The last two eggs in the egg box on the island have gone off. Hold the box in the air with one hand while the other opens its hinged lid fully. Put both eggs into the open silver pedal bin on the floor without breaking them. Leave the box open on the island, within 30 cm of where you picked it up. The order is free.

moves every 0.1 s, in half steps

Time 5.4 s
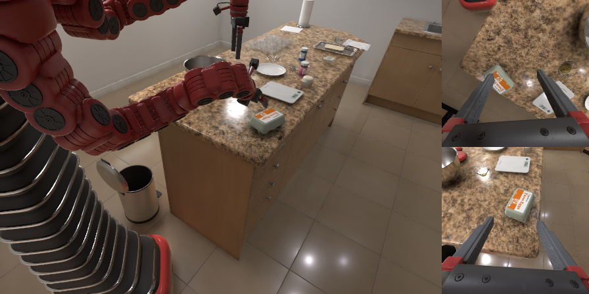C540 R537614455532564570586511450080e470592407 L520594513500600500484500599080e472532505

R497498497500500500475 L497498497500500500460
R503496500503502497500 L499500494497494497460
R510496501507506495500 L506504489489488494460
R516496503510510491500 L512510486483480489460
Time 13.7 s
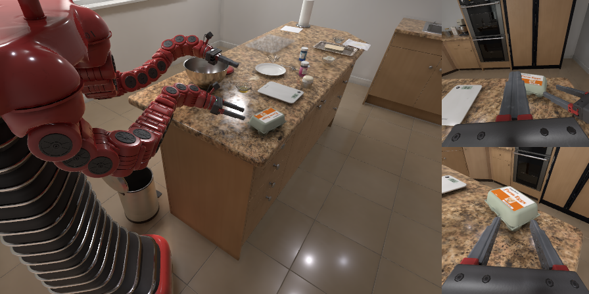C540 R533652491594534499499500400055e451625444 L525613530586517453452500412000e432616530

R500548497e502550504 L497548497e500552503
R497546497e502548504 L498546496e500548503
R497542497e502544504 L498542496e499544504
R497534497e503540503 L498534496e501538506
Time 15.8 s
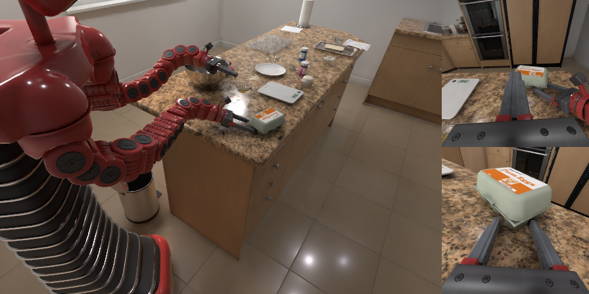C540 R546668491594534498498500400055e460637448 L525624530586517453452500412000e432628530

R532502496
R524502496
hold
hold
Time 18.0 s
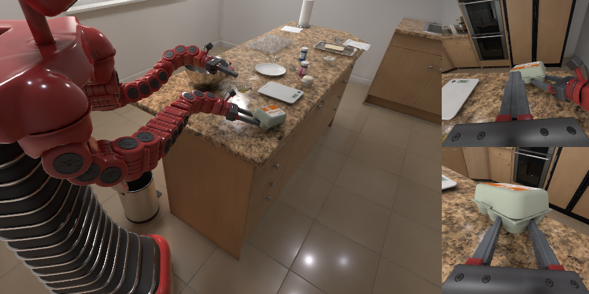C540 R550657492595533501501500400048e464629447 L525624530586517452451500413000e432628530

R488422505505478478500 L516502469500506500500
R485426508506476474500e487528450 L521504463500508500500
R484430510507474472500e476546451 L520504460500508500500
R483430512507474472500e465556463 L522504458500510500500
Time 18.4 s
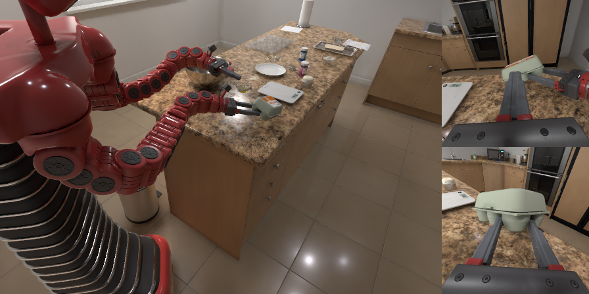C540 R548646494597520516516502401048e462633438 L529625524584517448448500415000e435628529

R482434509505474473500e456562474 L520504460500508500500
R483434504505476473500e453558484 L521504463500508500500
R486442501503480474500e454554493 L518504466500508500500
R486450501504482477500e463544498 L517504467
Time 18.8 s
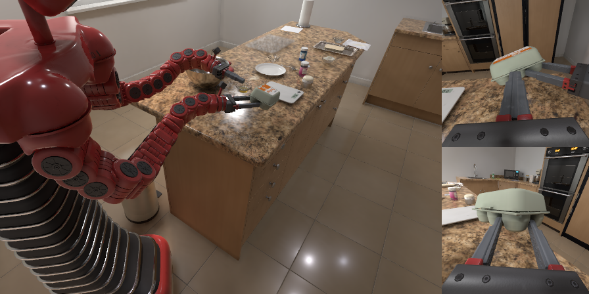C540 R546637496596507528528502404048e454642434 L532626519582517445444500417000e438628528

R487458503504484480500e472538500 L513502472502506501500
R489466501503488484500 L509500476
R490474499503492490500 L506498484
R493488499502496494500 L501498490500502500500
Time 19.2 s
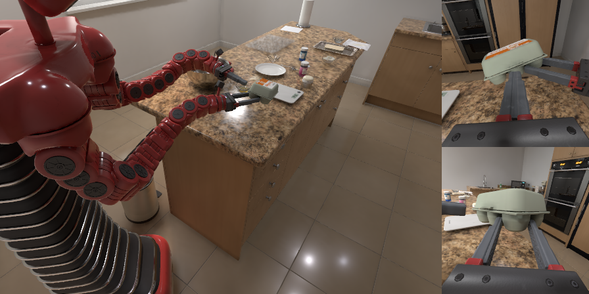C540 R544631496593498536536500407048e450646434 L534627515580518443442500419000e440628527

L499498494
hold
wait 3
L497496497
R497496497501500498500
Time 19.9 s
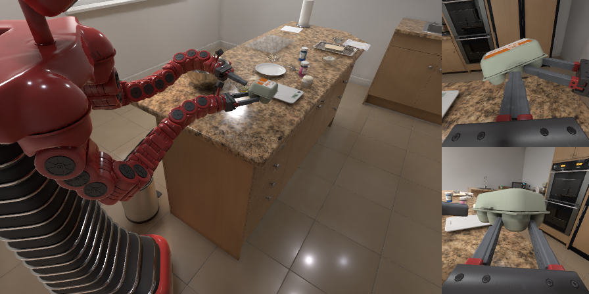C540 R544631496593497536536500407048e450647434 L535627515580518442441500419000e441628527

L497496497
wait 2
R495494496504502495500 L494494495
R493492496505504491500 L491494495500502500500
R487492497509506486500 L489492494500504500500
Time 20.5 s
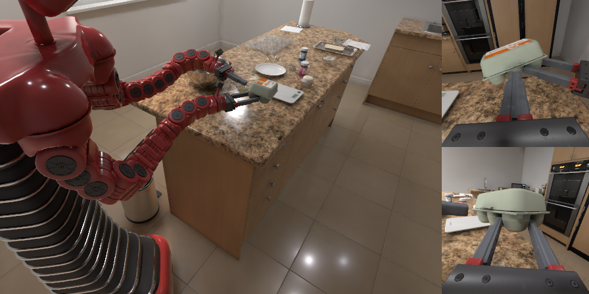C540 R543631496593495536536500407048e449648434 L534626515580518442441499419000e440628527

R485490496510508485500 L488492495
R483490496513510482500 L489492494501504498500
R481488497513510482500 L489494494501504498500
R480488499511508481500 L491494495
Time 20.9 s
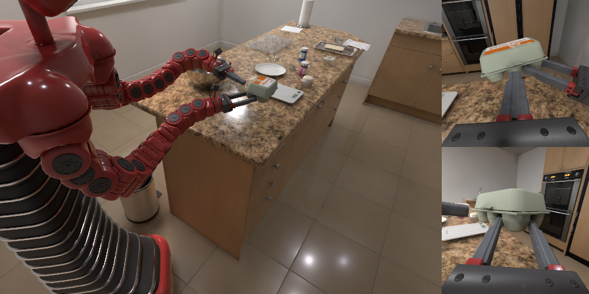C540 R542630496594486531531502405048e447654437 L533626515578518440440500420000e440627527

R481490497511508483500 L491494495500504500500
R484490494510508485500 L491494495
R487490494507506488500 L491494495
R490490497505504491500 L494496495500502500500
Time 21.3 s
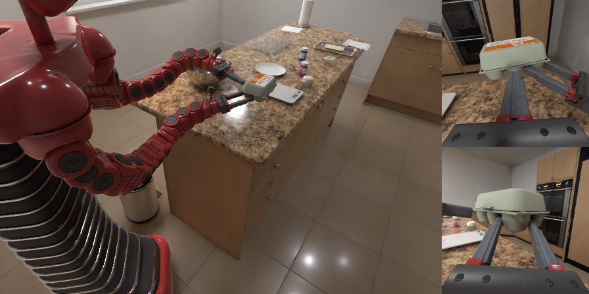C540 R539629496594475525527505404048e447658438 L532625514577517439438500422000e440627528

R495492496 L495496496
hold
hold
hold
